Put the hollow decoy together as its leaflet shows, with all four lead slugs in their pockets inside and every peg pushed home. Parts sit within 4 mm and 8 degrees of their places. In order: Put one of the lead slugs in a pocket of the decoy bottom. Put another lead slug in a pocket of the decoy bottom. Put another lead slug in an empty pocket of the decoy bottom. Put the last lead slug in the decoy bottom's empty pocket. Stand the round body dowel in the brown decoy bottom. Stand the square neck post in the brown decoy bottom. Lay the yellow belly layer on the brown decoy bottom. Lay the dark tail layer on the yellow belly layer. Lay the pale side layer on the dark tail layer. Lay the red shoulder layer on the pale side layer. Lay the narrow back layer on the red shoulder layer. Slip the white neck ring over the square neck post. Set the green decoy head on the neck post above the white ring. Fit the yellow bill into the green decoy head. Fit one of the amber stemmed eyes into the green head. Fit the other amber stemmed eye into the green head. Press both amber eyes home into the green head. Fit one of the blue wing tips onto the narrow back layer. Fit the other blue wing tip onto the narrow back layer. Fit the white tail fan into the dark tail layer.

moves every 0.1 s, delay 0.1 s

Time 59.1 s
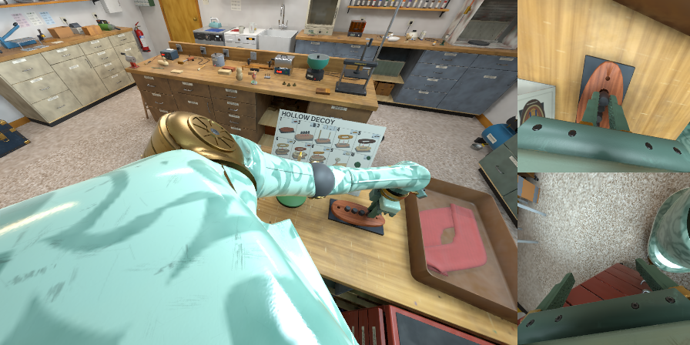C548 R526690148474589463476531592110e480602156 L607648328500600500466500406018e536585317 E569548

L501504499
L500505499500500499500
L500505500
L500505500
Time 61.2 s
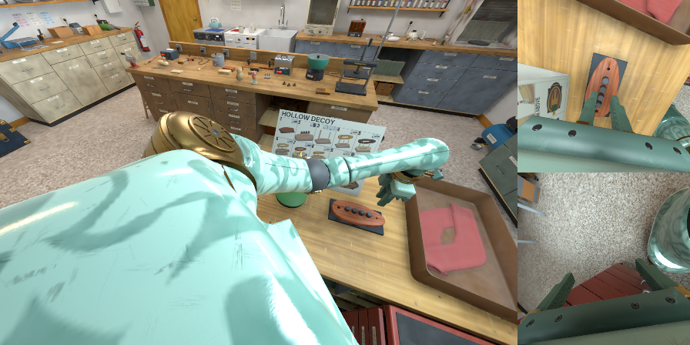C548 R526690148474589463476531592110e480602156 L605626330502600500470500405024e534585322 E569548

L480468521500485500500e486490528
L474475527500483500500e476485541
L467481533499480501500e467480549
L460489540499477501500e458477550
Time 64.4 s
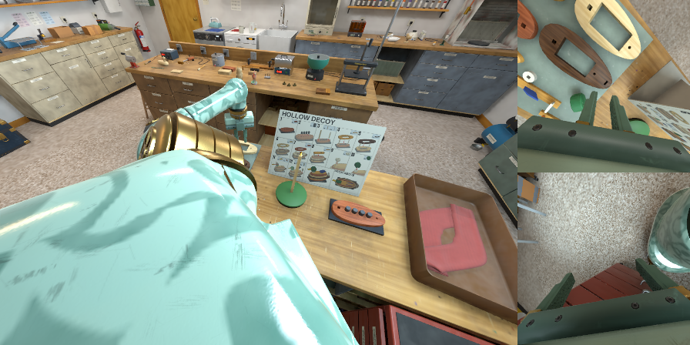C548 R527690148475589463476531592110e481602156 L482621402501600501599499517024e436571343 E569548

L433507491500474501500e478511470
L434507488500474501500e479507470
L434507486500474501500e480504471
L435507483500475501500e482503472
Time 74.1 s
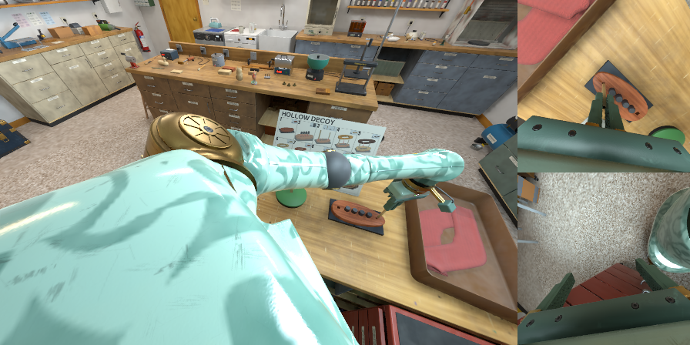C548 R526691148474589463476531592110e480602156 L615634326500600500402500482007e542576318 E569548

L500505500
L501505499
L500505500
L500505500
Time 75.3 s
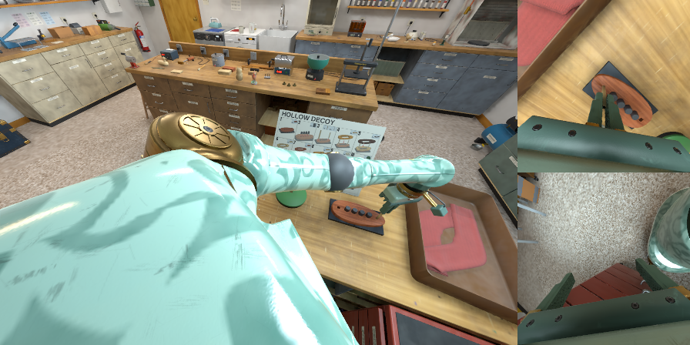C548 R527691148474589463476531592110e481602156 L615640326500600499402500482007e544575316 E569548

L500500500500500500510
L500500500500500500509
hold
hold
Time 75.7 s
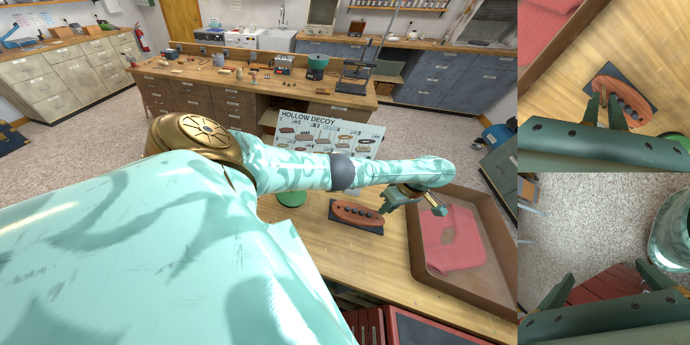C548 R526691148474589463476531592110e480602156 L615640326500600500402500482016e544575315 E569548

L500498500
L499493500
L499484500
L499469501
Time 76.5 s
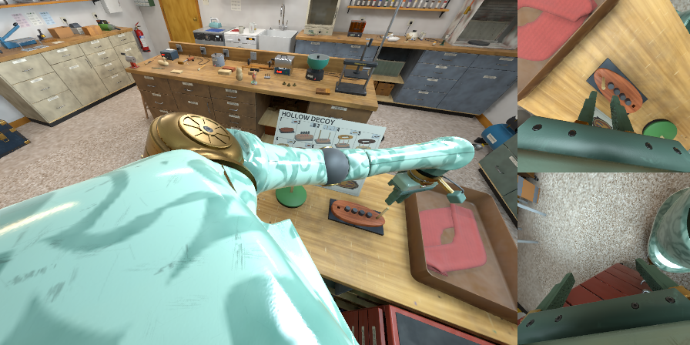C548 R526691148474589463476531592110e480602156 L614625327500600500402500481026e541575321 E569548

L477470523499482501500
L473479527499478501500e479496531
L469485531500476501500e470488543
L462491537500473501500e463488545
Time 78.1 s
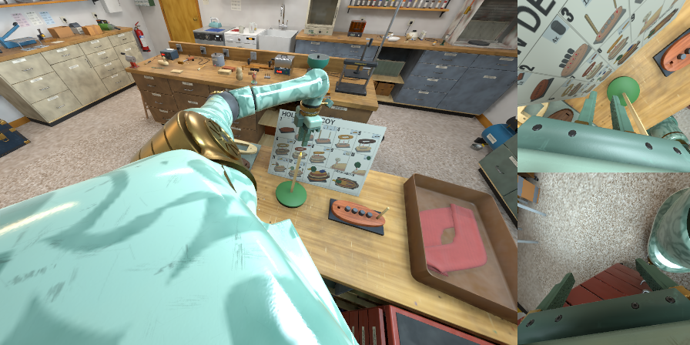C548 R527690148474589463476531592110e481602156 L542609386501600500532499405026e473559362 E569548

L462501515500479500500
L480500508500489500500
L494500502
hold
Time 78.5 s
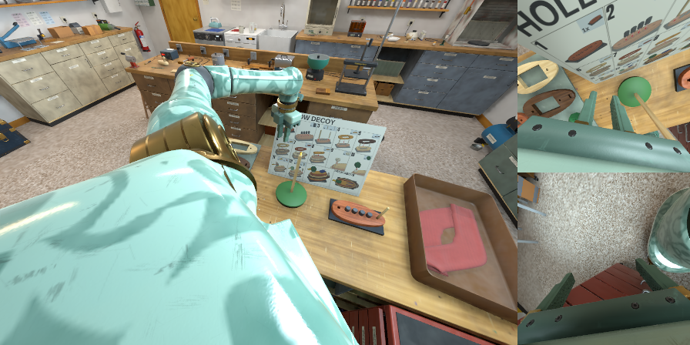C548 R527690148475589463476531592110e481602156 L526610393501600500559500419026e461544362 E569548

hold
L489500502500494501500
L477500505500488501500
L470500507500484500500
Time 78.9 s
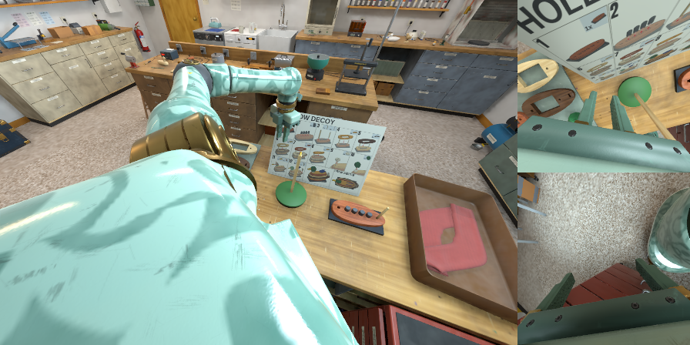C548 R526690148474589463476531592110e480602156 L524611393500600500562500421026e460542362 E569548

L465501508500481500500
L456502509500476500500
L446502509500472500500
L440502507500469500500
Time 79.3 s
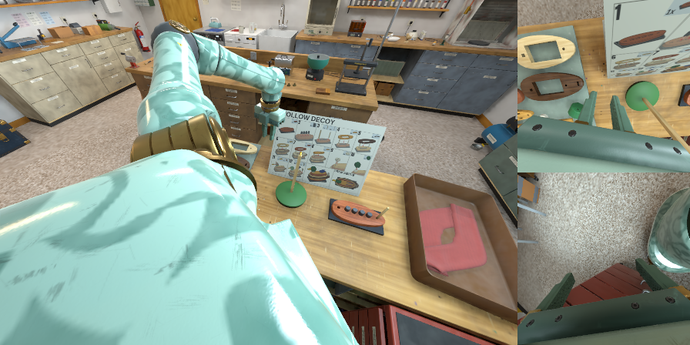C548 R526690148474589463476531592110e480602156 L508612397500600500582500442026e456524359 E569548

L437503504500468500500
L435503500500467500500
L435503497500466500500
L435503494500466500500
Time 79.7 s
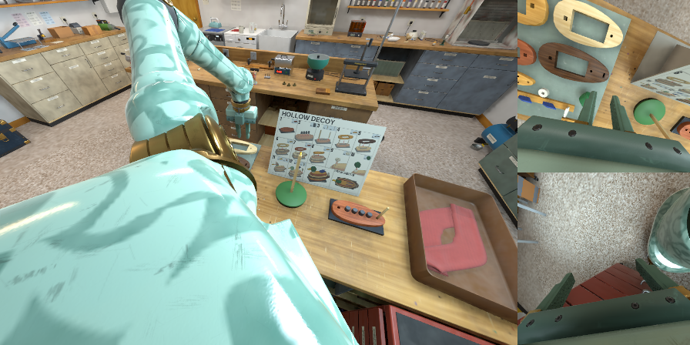C548 R526690148475589463476531592110e480602156 L482613399501600500599499486026e451511353 E569548

L435503491500467501500
L435503488500467501500e477496485
L436503486500466501500e468502481
L436503483500466501500e464506477
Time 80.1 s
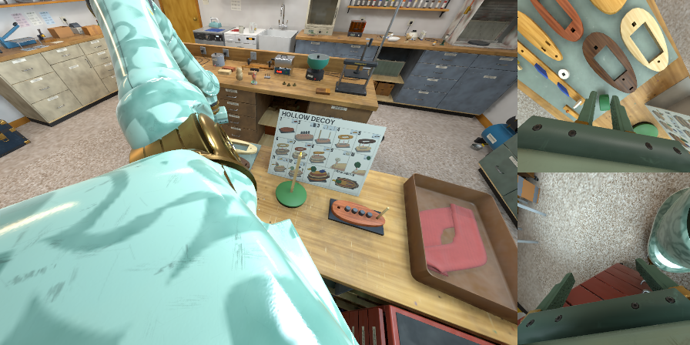C548 R526690148474589463476531592110e480602156 L454614396500600500593499536026e443506347 E569548

L436503481500467501500e466507476
L437503479500467500500e469508475
L438503478500467500500e473509477
L440503479500469501500e473512475
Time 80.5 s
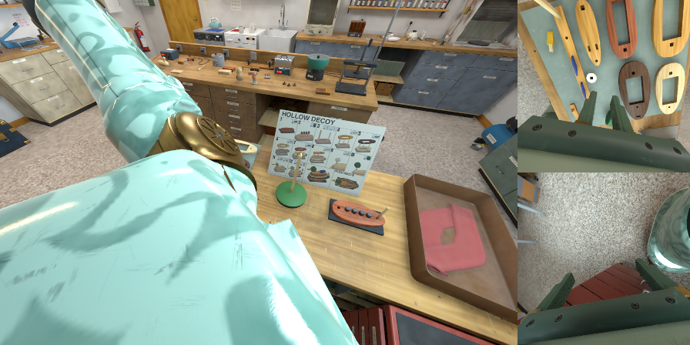C548 R527691148475589463476531592110e481602156 L427616388500600501564499577026e428509337 E569548

L442503480499474501500e476514477
L451505483499483500500
L463506487500492501500
L476506492
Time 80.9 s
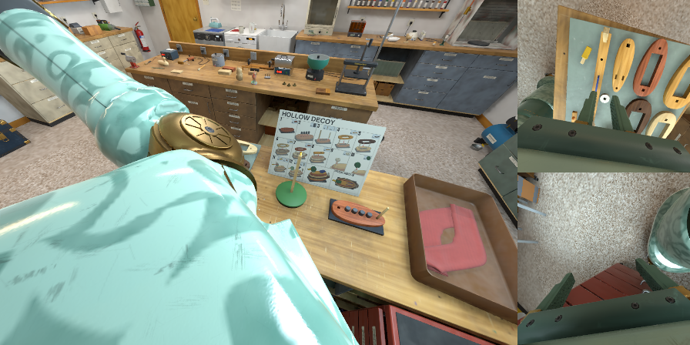C548 R527691148475589463476531592110e481602156 L405618380500600500532500595026e418515327 E569548

L486505495500500501500e493510494
L494504498e494509494
L497502499e496506496
L499501500
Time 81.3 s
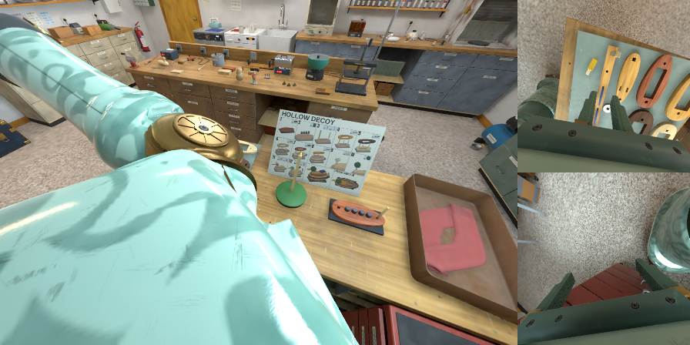C548 R527690148475589463476531592110e481602156 L395621377500600500528500596026e415520324 E569548

L500500500
hold
hold
B498501500
B493505499
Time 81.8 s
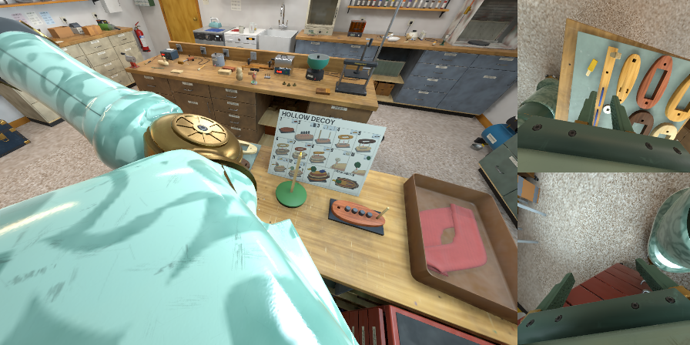C548 R527690148474589463476531592110e481602156 L395621377500600500529500596026e414520324 E569548

B486511499
B481516498
B477518498
B476519497
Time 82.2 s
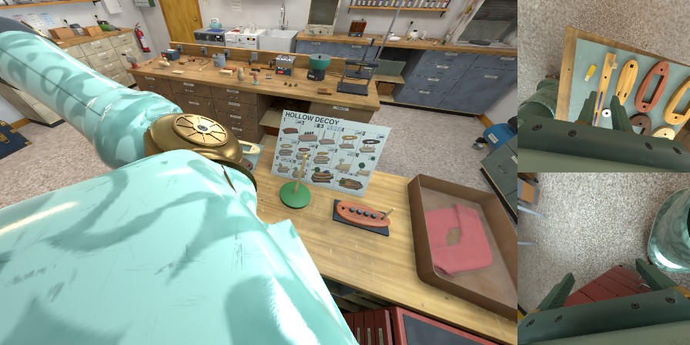C548 R526690148474589463476531592110e480602157 L395621377499600500529500596026e414520324 E569548

B478517498
B483513498
B490508499
hold
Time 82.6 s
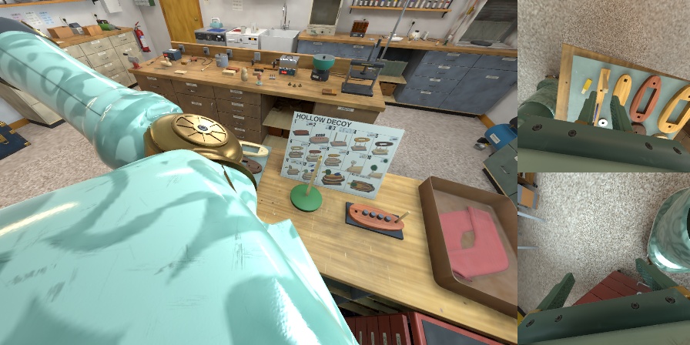C548 R527690148475589463476531592110e481602156 L395621377500600500529500596026e415520323 E569548

hold
hold
hold
hold
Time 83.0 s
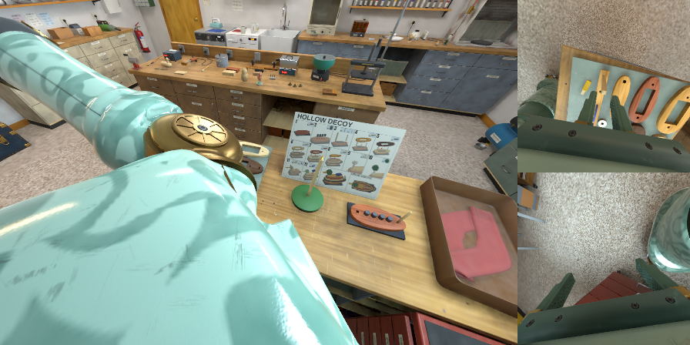C548 R526690148474589463476531592110e480602156 L395621377500600500529500596026e414520324 E569548

hold
hold
L499504500
L498510501500500499500
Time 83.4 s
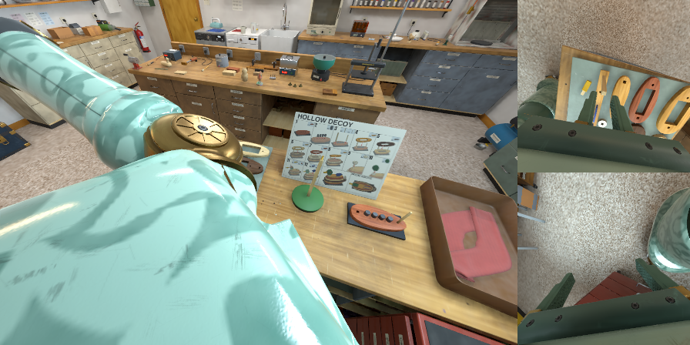C548 R526690148474589463476531592110e480602156 L395621377500600500529500596026e414520324 E569548

L498510501
L499505501
L501502500
hold
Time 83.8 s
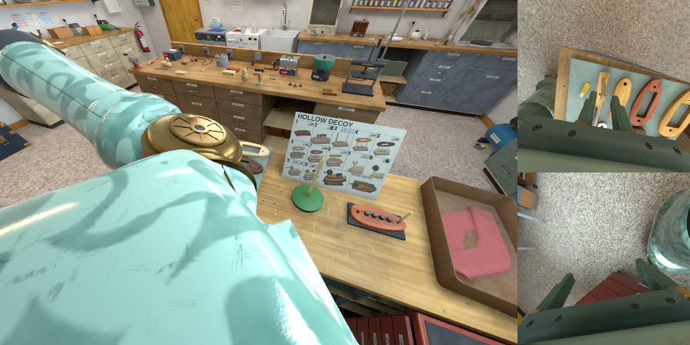C548 R527690148475589463476531592110e481602156 L394624377501600500529500596026e414523324 E569548

hold
hold
hold
L500505499
L501510499
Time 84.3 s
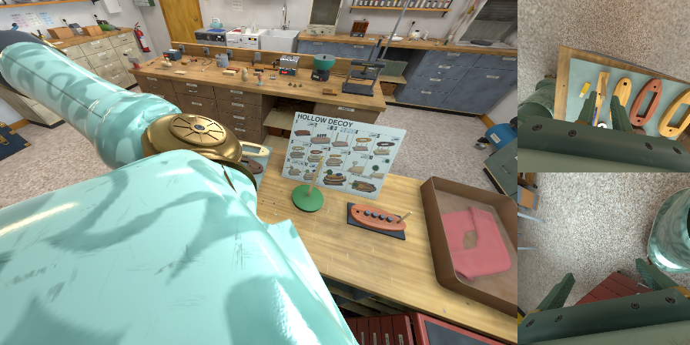C548 R526690148474589463476531592110e481602156 L395625377500600500529500596026e414524324 E569548

L501514500500501500500e497514500
L500516500e496516497
L500511500e497512498
L500505500
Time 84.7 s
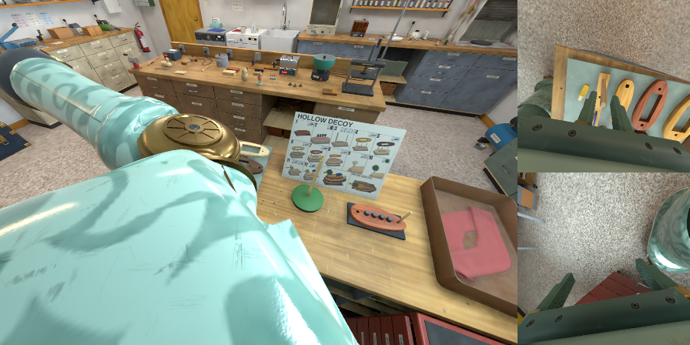C548 R527690148474589463476531592110e481602156 L395631377501600500529500596026e413529324 E569548

hold
hold
L500500500500500500474
hold
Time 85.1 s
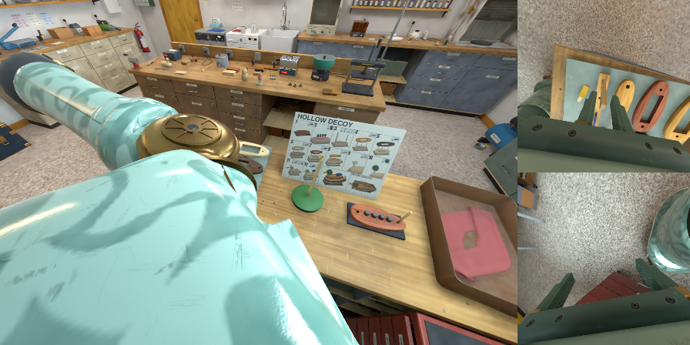C548 R526690148474589463476531592110e481602156 L395632377501600500529500596026e412530324 E569548

hold
hold
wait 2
L500492499
L502484500
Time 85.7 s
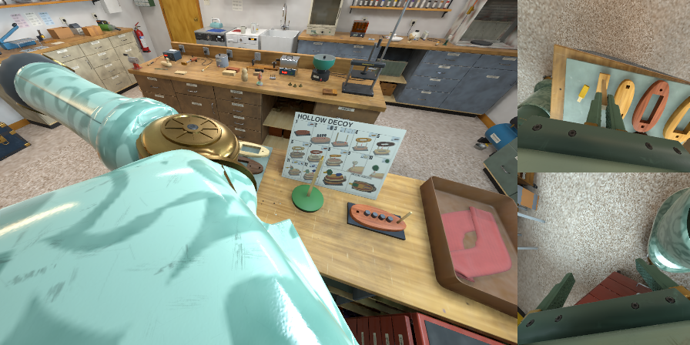C548 R527690148475589463476531592110e481602156 L395632377501600500529500596009e412530324 E569548

L510476500500504500500
L521473500500510500500
L535477501500521500500
L547484501500530499500
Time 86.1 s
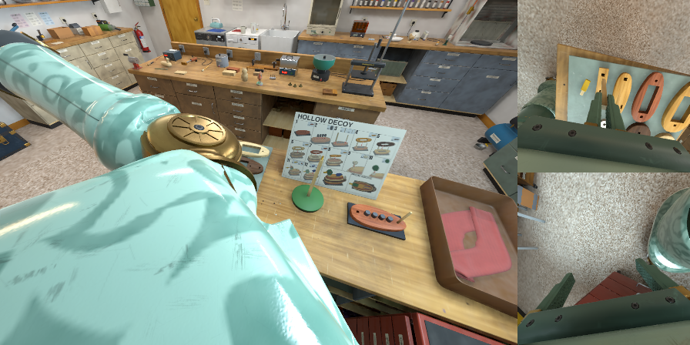C548 R527690148475589463476531592110e481602156 L399623377500600500536500593009e413522323 E569548

L554489501499534499500
L555491502499535500500
L556492502500536500500
L556492501500535499500e506497507
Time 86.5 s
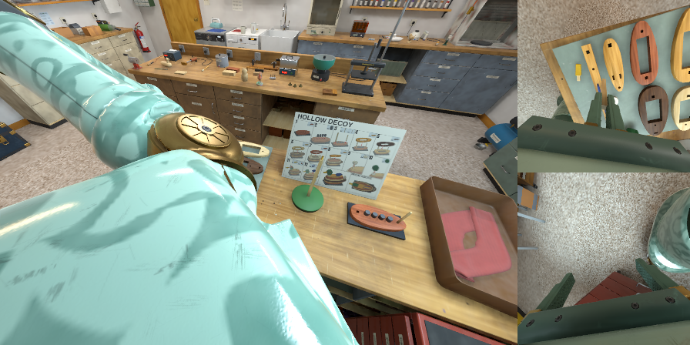C548 R527690148475589463476531592110e481602156 L421617378500600500575500566009e416514324 E569548

L556492501500535499500e506500509
L555492502500535500500e507503513
L555492502500535500500
L555493501499535500500
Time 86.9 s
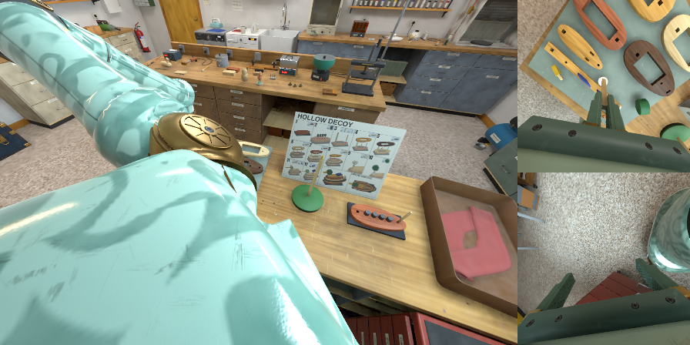C548 R526690148474589463476531592110e480602156 L444613379500600500598500519009e419513328 E569548

L555493501499535500500
L555492502500535499500e513511521
L555492501500535499500e514514522
L555492501500535500500e518515524
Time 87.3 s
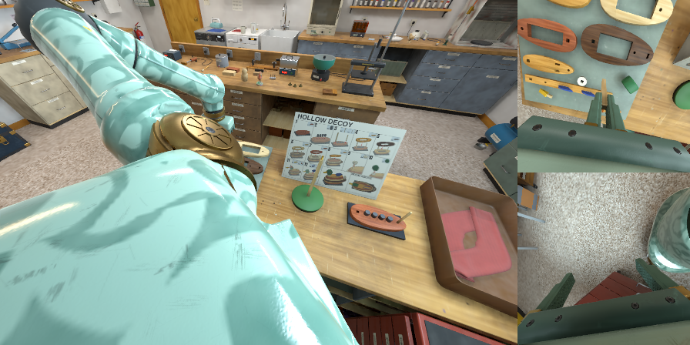C548 R526690148474589463476531592110e480602156 L468610379500600500594500467009e425516337 E569548

L555492502500535500500e522516526
L556492502500534500500e524518526
L555492501500534499500e526521525
L555493501500535499500
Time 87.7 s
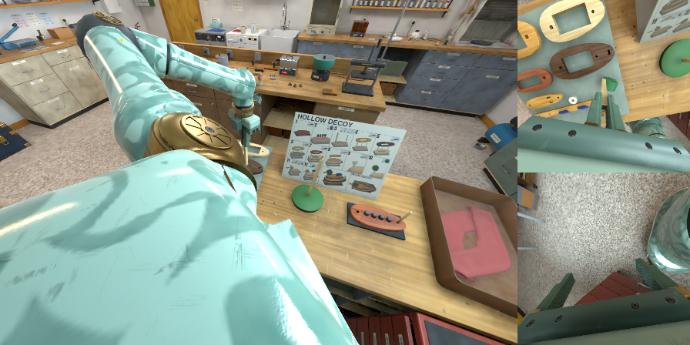C548 R526691148474589463476531592110e481602156 L492607380499600500565500424009e434523348 E569548

L552493501500533500500
L548494501500530500500
L541497501500521500500
L533499501500513499500
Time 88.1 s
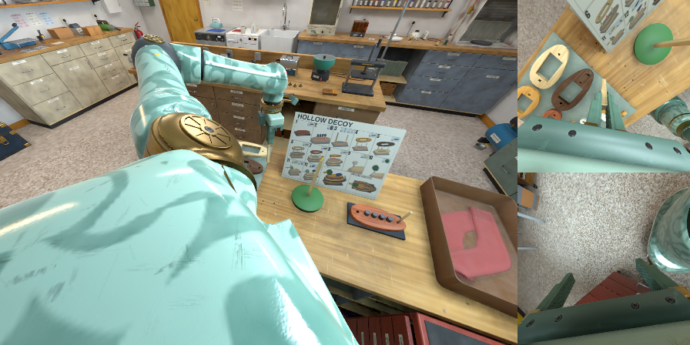C548 R526690148474589463476531592110e480602156 L514604380500600500521500402009e447532357 E569548

L522502500500506499500
L513503500
L506503500501500500500
L503502500
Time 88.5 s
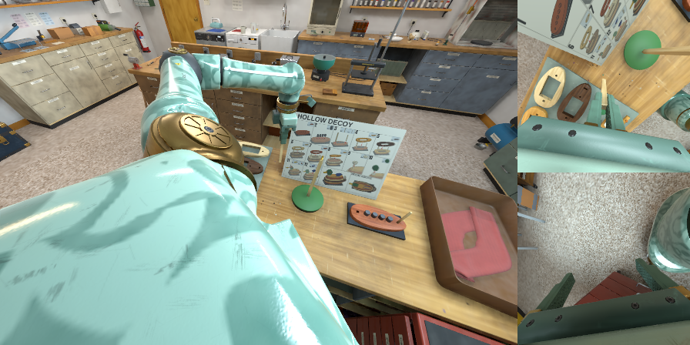C548 R526690148474589463476531592110e480602156 L525604380500600500509500400009e456538361 E569548

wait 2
L499500500
hold
B500500499
B502499491
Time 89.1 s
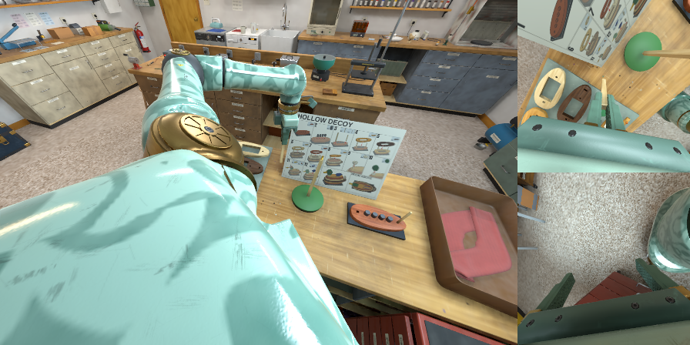C548 R526690148474589463476531592110e480602156 L525605380500600500509500400009e456538361 E569548

B507497477
B511494461
B515491447
B517490437
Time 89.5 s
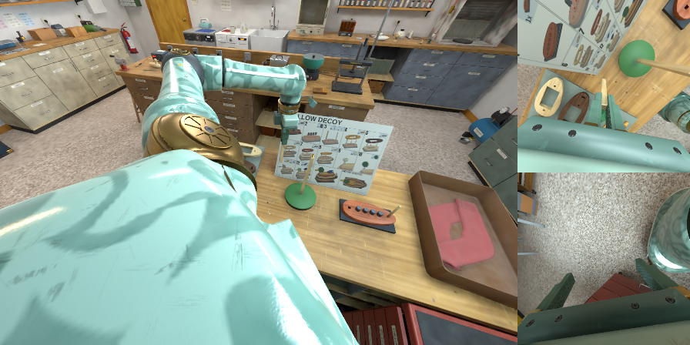C548 R527690148475589463476531592110e481602156 L526605380500600500509500400009e457538361 E569548

B519489431
B519489430
B519489433
B517490440
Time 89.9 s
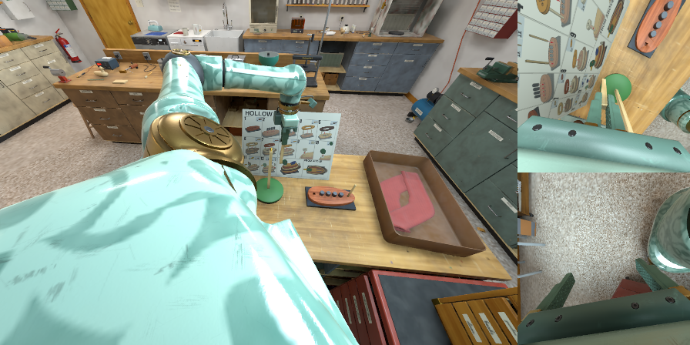C548 R526690148475589463476531592110e481602156 L525605380500600500509500400009e457538361 E569548

B514492451
B509495465
B505497482
hold
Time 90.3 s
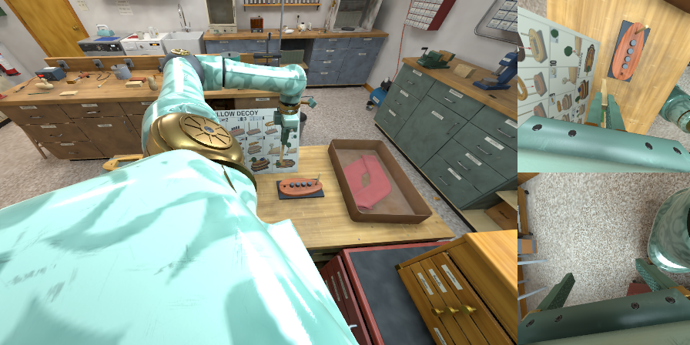C548 R526690148474589463476531592110e480602156 L525605381500600500509500400009e456538361 E569548

hold
hold
hold
L500501499
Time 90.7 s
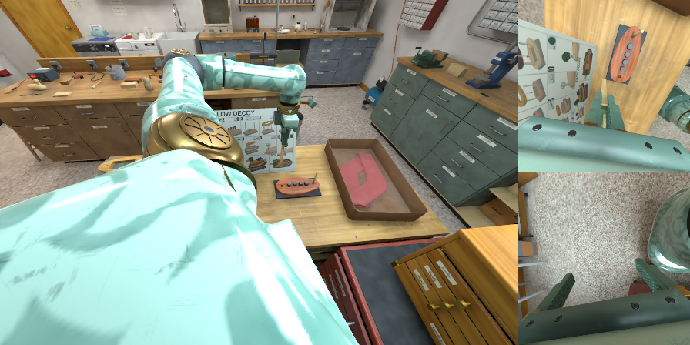C548 R527690148475589463476531592110e481602156 L525605380500600500509500400009e457538361 E569548

L501506494
L502514487
L503526475
L504536466499501500500
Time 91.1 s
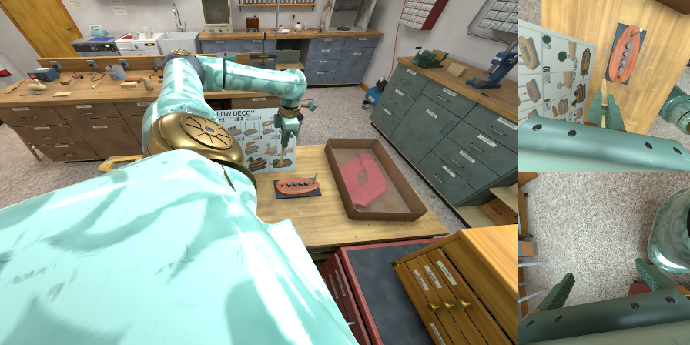C548 R527690148474589463476531592110e481602156 L526607379500600500509500400009e457538361 E569548

L504535469
L503528478
L501518489
L500509496
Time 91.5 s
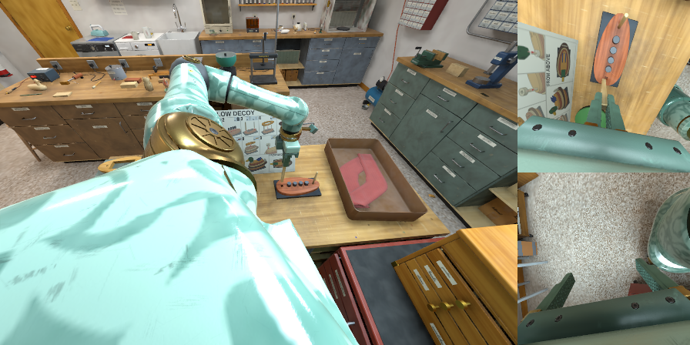C548 R526690148474589463476531592110e480602156 L527622366500600500508500400009e459542362 E569548

L500503500
hold
hold
hold
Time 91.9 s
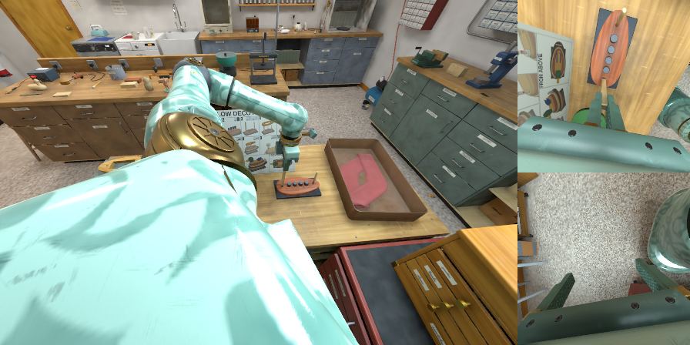C548 R526690148474589463476531592110e480602156 L527625365500600499508499400009e460543362 E569548

hold
L500500500
L500502500500500499500
L500504499
L500505500
L500505500
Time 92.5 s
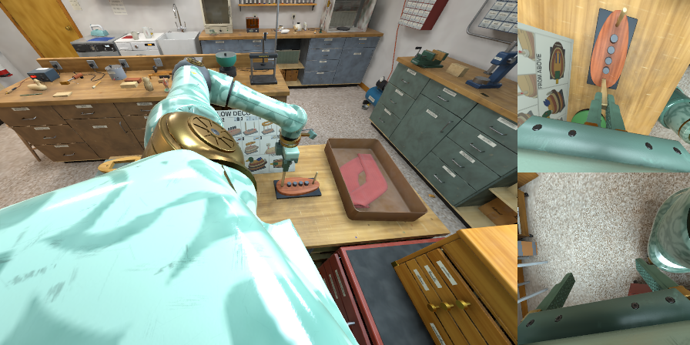C548 R526690148474589463476531592110e481602156 L527626365501600499508499400009e460543362 E569548

L500505500
L500505500
L500506499
L500506499
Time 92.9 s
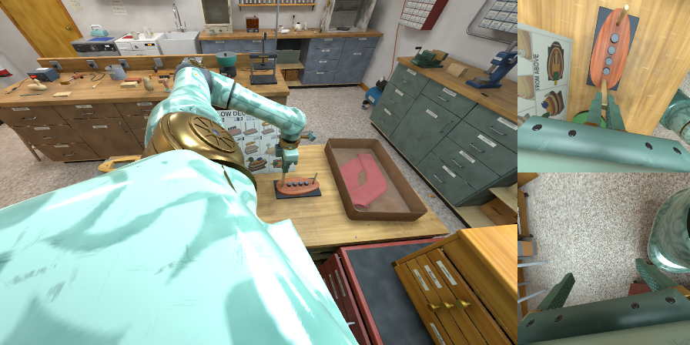C548 R526690148474589463476531592110e480602156 L527628365501600499508499400009e461544362 E569548

L500505500
L500504500
hold
hold
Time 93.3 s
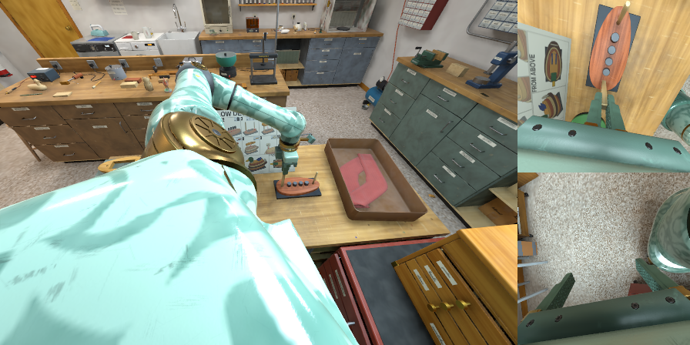C548 R526690148474589463476531592110e480602156 L527630365501600499508499400009e461545362 E569548

L500500500500500500510
L500500500500500500509
hold
hold
